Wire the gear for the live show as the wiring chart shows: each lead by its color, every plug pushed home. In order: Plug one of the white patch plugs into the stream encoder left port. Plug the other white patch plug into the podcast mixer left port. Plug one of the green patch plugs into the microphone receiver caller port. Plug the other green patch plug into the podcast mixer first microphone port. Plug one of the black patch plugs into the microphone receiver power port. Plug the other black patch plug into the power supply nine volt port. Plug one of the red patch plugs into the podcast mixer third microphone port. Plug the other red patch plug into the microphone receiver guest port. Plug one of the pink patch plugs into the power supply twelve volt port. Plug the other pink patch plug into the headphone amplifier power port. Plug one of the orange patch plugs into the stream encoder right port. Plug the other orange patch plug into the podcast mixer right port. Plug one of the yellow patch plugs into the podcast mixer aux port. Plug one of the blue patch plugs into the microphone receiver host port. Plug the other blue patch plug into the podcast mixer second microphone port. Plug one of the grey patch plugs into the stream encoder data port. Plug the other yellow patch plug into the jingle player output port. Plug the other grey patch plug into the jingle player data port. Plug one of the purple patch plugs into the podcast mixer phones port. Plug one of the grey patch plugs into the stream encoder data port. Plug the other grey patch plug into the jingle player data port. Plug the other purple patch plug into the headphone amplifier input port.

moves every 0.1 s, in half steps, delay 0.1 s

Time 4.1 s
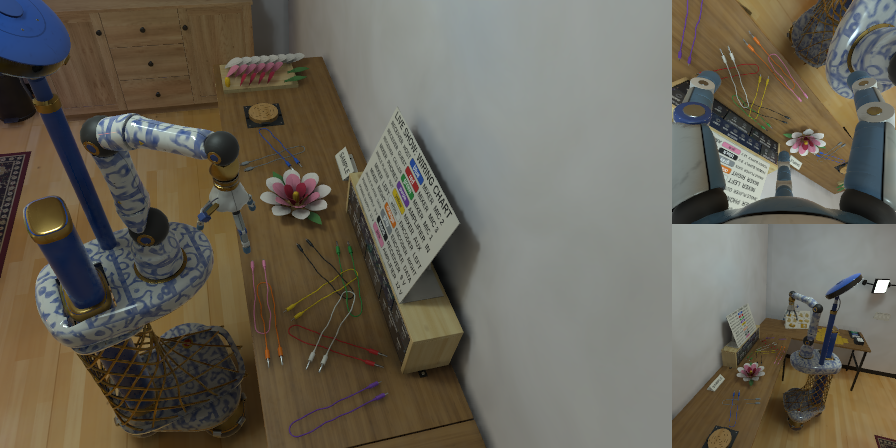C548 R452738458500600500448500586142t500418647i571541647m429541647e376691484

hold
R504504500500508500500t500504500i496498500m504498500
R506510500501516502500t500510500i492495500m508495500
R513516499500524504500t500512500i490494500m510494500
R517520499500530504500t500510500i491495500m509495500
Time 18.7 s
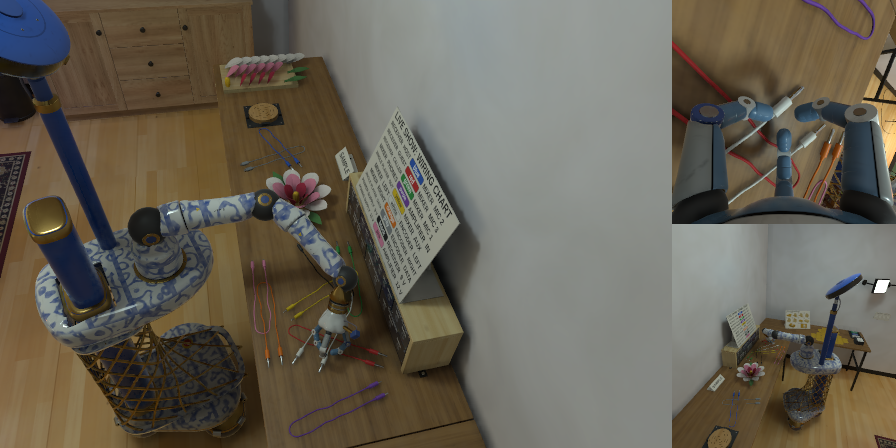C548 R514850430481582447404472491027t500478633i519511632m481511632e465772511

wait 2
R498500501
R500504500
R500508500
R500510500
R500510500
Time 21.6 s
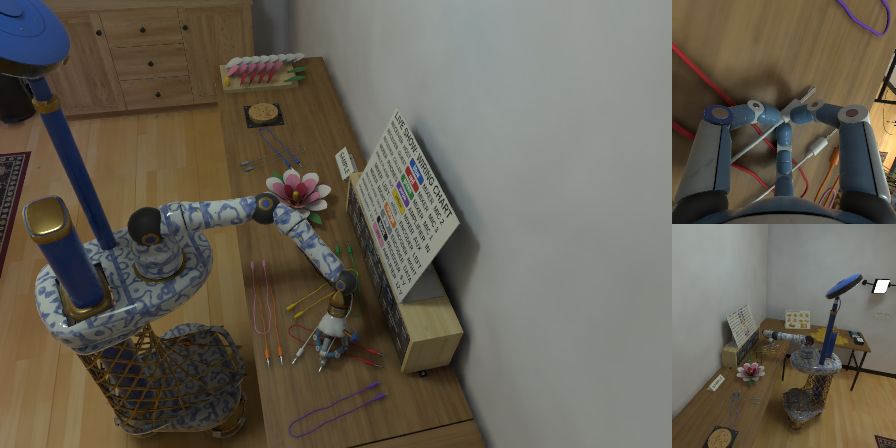C548 R514855430481582447404472491011t500488633i514509632m490507633e465775510

Rt500503497i494496497m505496496
hold
Rt500503498
R497502499
R497498499
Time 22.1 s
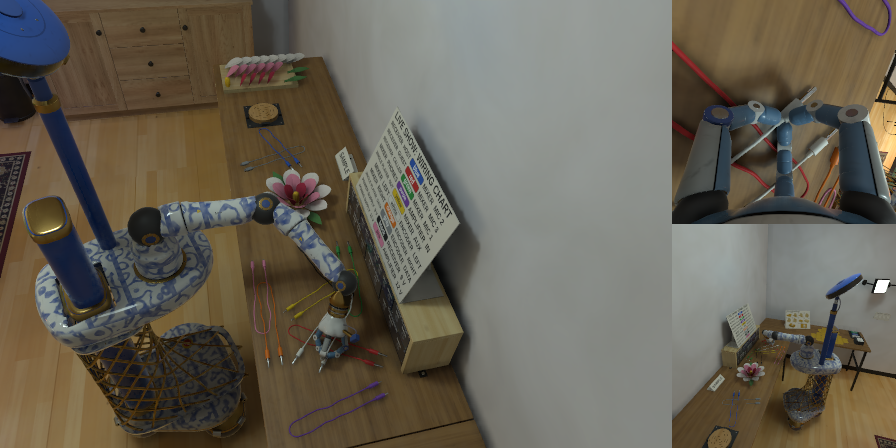C548 R514855430481583447404472491009t500487632i512507630m490506633e465775510

R499490498
R499480498
R500472500t500503498i498499500
R500466500t500504498i497499499m505497496
R500458500i497498499
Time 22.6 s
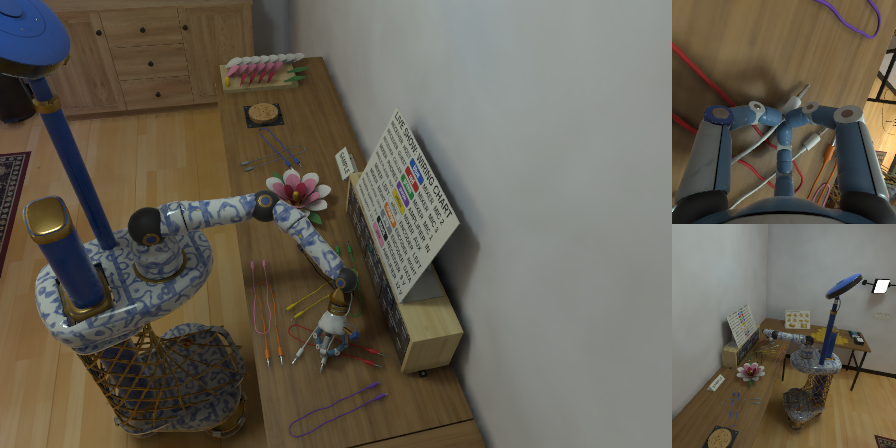C548 R514848430481583447404472491004t500489632i509505629m492506632e465771511

R500450500t500505497i496498498m506496495
R500440500t500505497i496498498m507495495
R500436500t500505497m508494494
R500440500t500506497i496498498
R500450500m509493494
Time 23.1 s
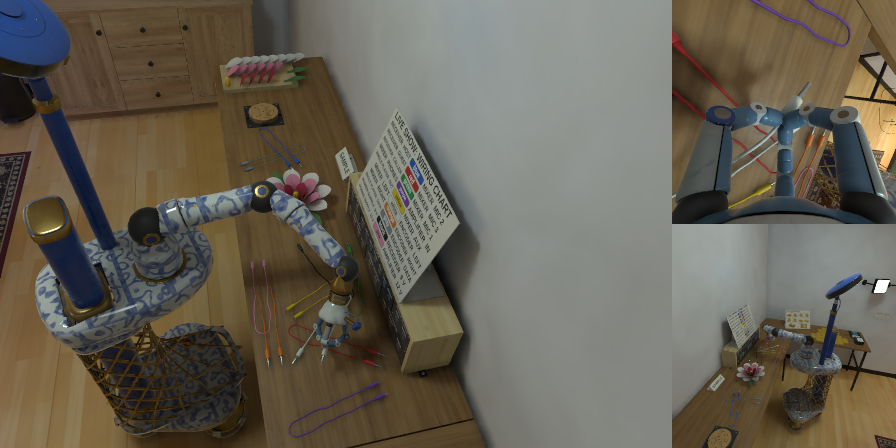C548 R514834430481583447404472491001t500490632i506503629m493506632e464762512

R500462500
R499476498
R500488500t500507496i495498498m509493493
hold
hold
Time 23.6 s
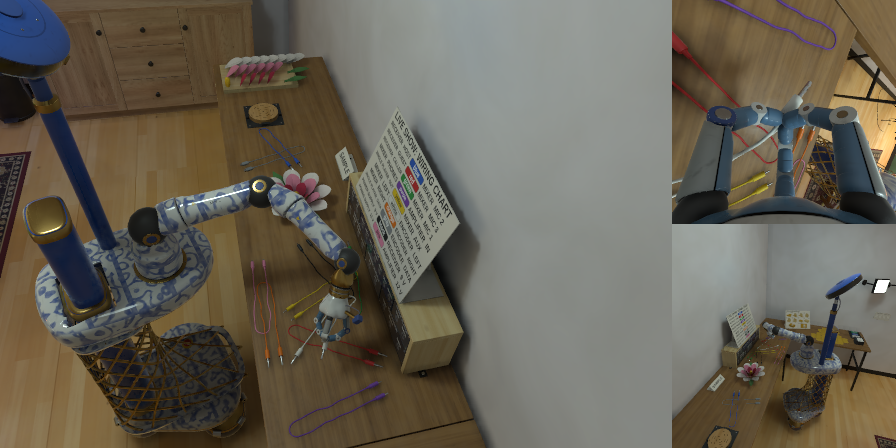C548 R514829430481583447404472491001t500490632i506503630m493506633e463759512

hold
Rt500508495i495497496m510492492
hold
R500498500500498500500
R500492504500492500500
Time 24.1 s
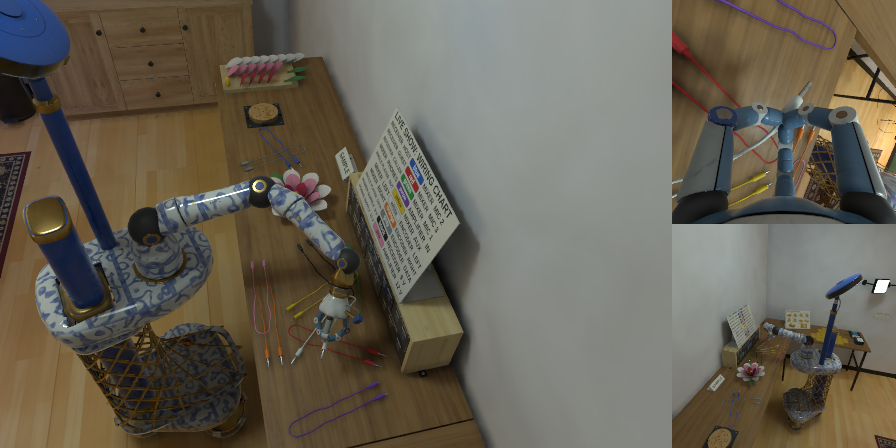C548 R514829430481582447404472491001t500491633i506503630m493506633e463759512

R499484509498484501500
R501474513498474501500
R503466516498468501500
R501464519496464502500
R501464519496462500500
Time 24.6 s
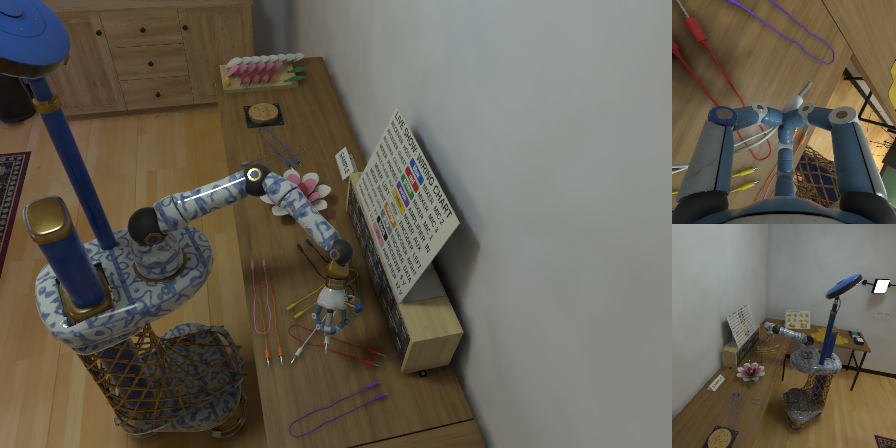C548 R515822433494582442410471469001t500491633i506503630m493506633e458751520

R501464519496462500500
R501466519496462500500e466452527
R502468521498460501500e465450521
R504470520497462499500e464448513
R503472518497462499500i494497496m511491491
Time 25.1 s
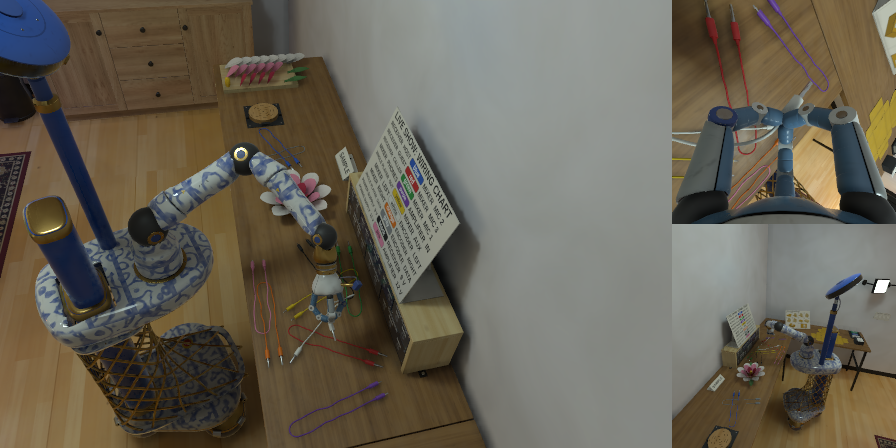C548 R516813438515580442426470440001t500491633i506503630m493506633e449737526

R501476519497462499500m510492492
R501478519497462499500m511491491
R502482521497462499500t500509493i492496494m512491489
R502484521497460499500t500510493i491495493m514490488
R501488519497460499500
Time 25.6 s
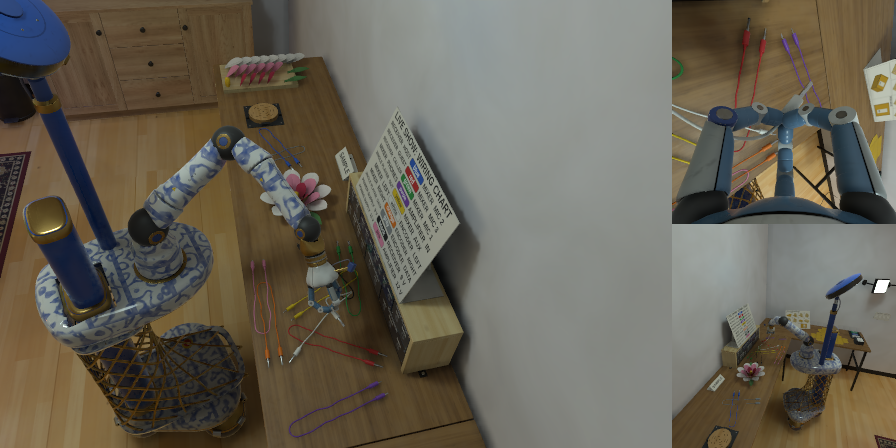C548 R518808444535578448451468419001t500491633i506503630m493506633e439721522

R503492518498462496500
R503494518498462496500t500511492
R501498519499462498500
R501500519499460498500
R501502519499460498500
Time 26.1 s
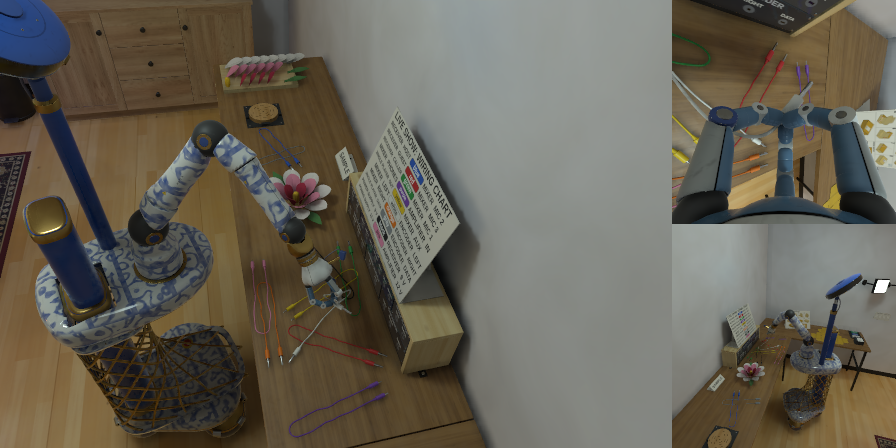C548 R519807449552576462481467407000t500491633i506503630m493506633e431708505

R501506519500460496500
R502510521500460496500
R501510519501460497500
R502512521501460497500
R501516519501460497500
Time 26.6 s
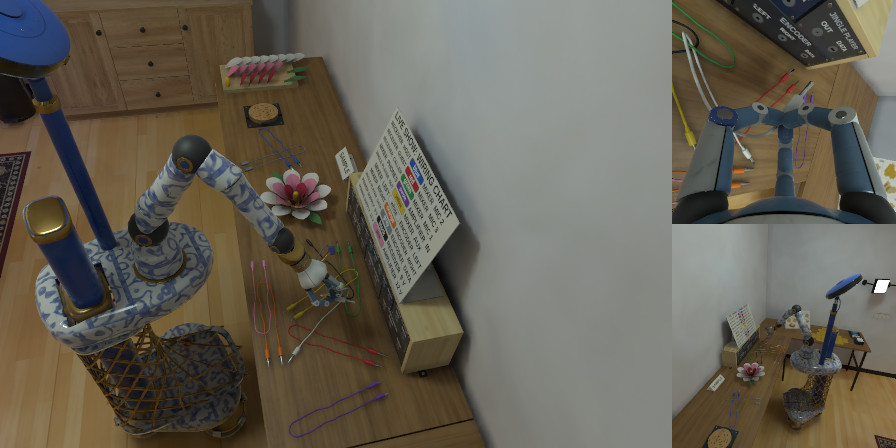C548 R519810455564574482513466407000t500491633i506503630m493506633e426703480

R501520519501460497500
R504524520501460497500
R511538521503460497500
R522550521503464497500
R534564518504474498500
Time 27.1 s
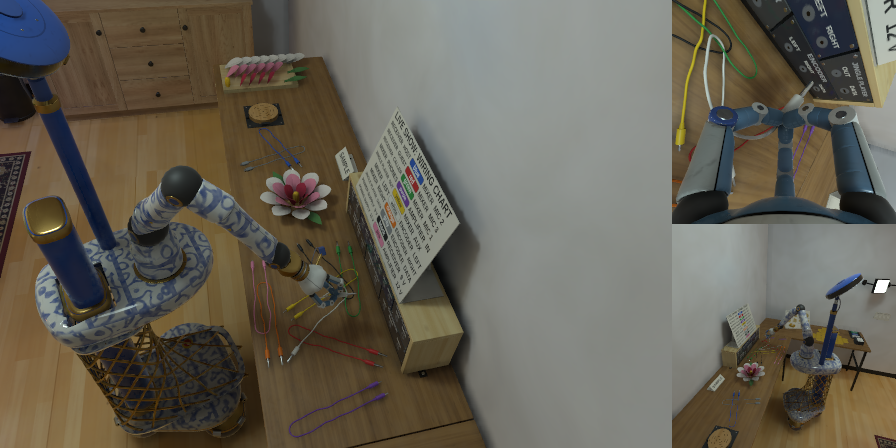C548 R522817462569572505543464417000t500491633i506503630m493506633e426710456

R539572516504484498500
R542572513
R541570511
R541568511501500502500
R539564510e554552510
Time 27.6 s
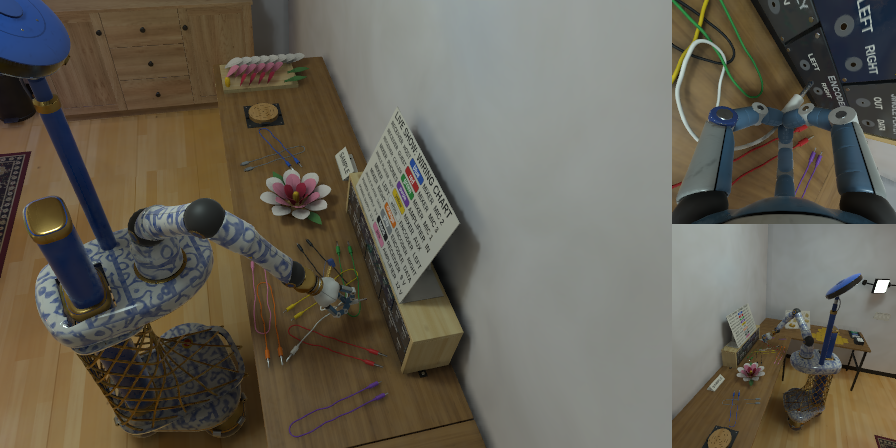C548 R533835465569572511550465420000t500491633i506503630m493506634e440725450

R531554507e543544510
R521542504e530534509
R512524502
R503508501t500509493i492496494m513490489
Rt500508495i494497496m511492491
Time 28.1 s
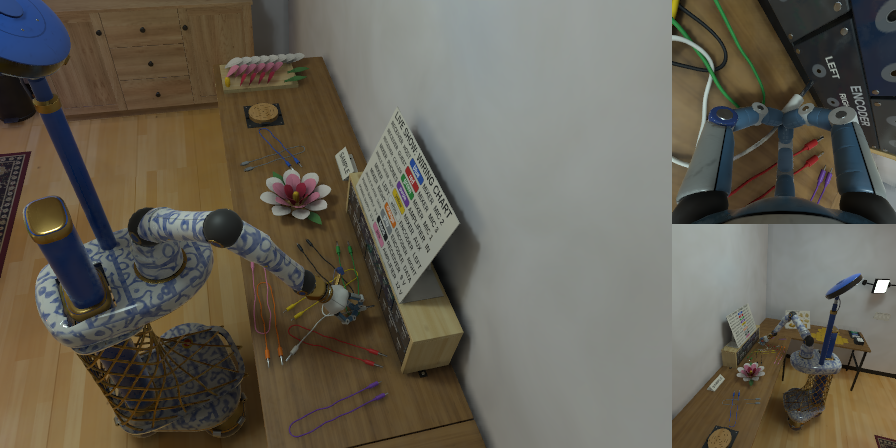C548 R538843467568572511550465420000t500491633i506503630m493506634e447733452

hold
hold
R504500500t500508494m511491491
R510502502499500503500
R513502501
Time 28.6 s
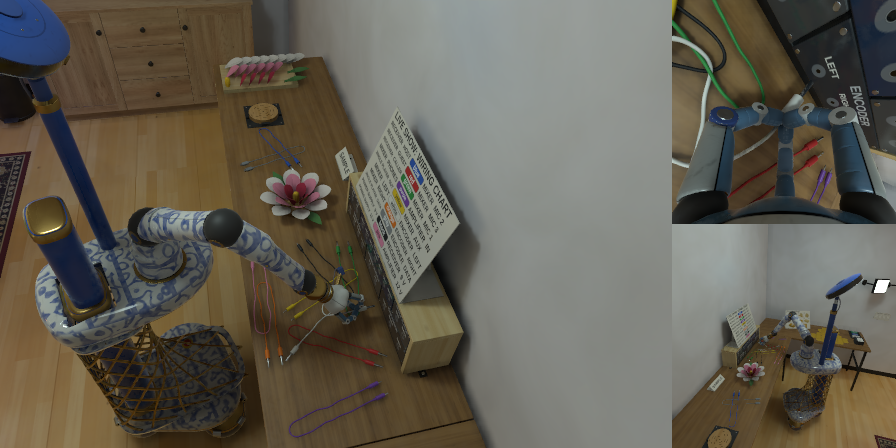C548 R539844467568573511550466420000t500491633i506503630m493506634e447733453

R512502502499500503500
R511502500499502503500
R512502502500502504500
R512502504
R512500502
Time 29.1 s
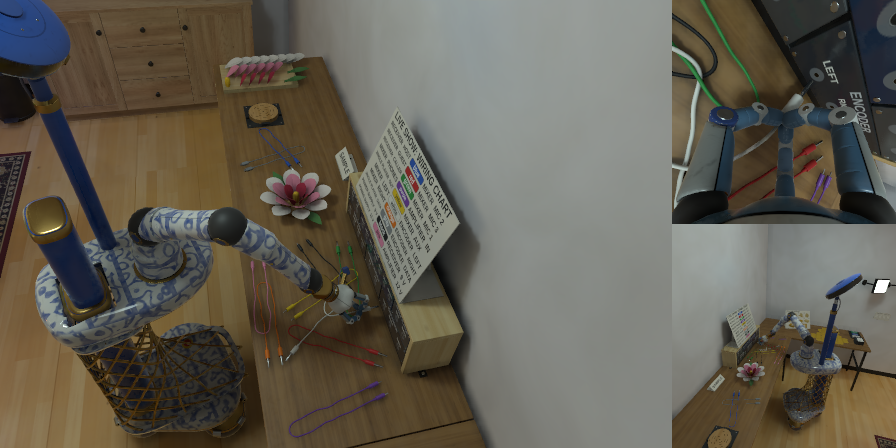C548 R543844467566575510550467420000t500491633i506503630m493506634e449734455

R512502502499500503500
R512500502
R510500502
R507500501
R507502501
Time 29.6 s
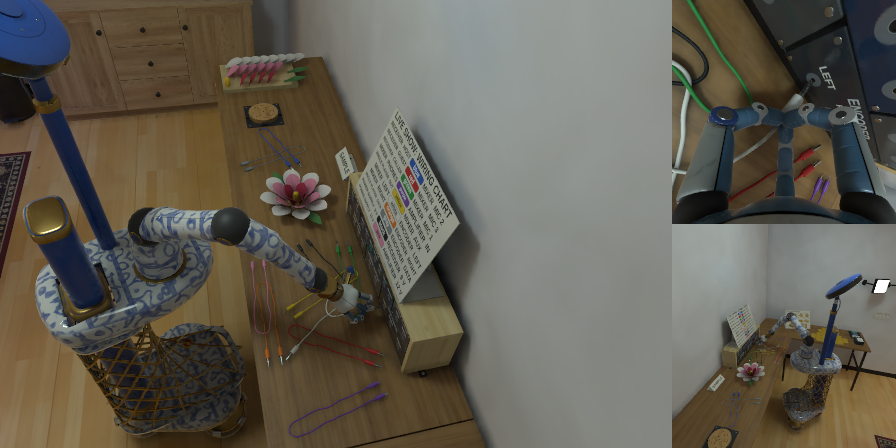C548 R545845468565576510550467420000t500491633i506503630m493506634e451736456

R507502501
R506502500
R506500500
R507498501
R508498503
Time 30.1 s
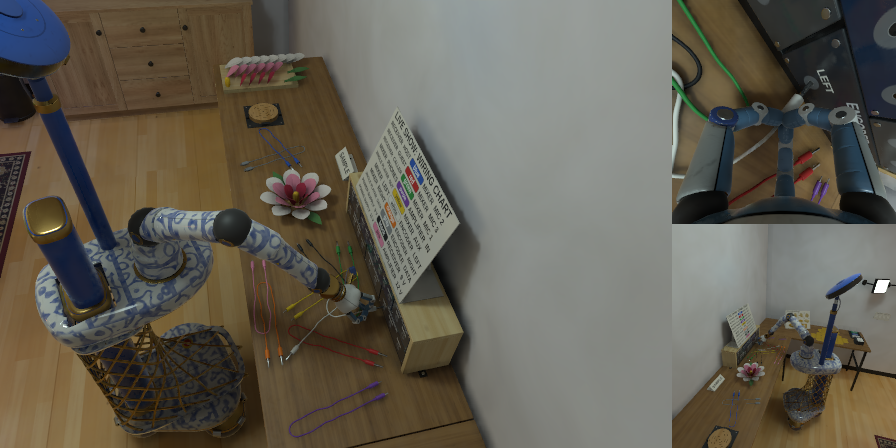C548 R547845468565576510550467420000t500491633i506503630m493506634e452737456

hold
hold
hold
R503498501501500502500
R507498501
R512498502
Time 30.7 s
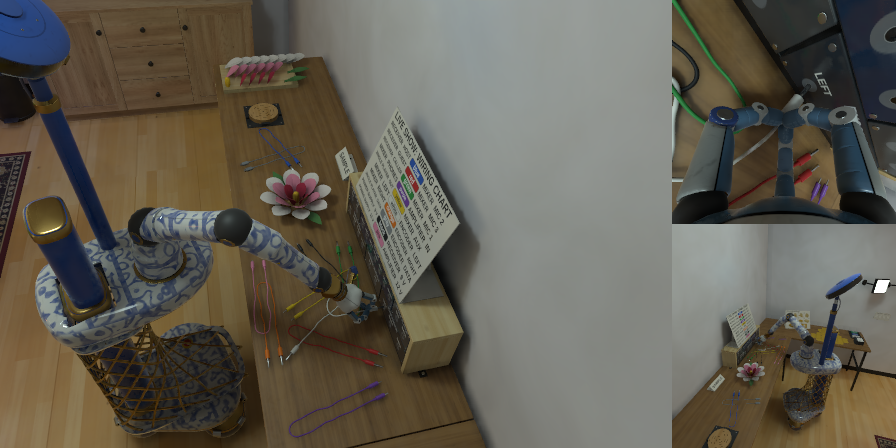C548 R548845468564576510551468420000t500491633i506503630m493506634e452738457

R512500504
R513500505t500509494i493496495m512491490
R515500505t500510493i492496494m513490489
R515500505t500511492i490495492m514490487
R515498505m515489487
